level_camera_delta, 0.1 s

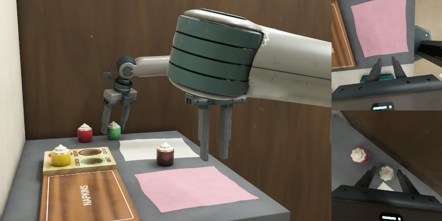R -206 326 1367, -25 94 23, 68 0 73, 78. L 113 245 782, 0 100 0, 95 -1 32, 37. Base. Camera 368, 0 18 98, 100 -1 0

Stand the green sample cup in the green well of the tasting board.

R501508500500500500470 L500500500500500500500 B500500500
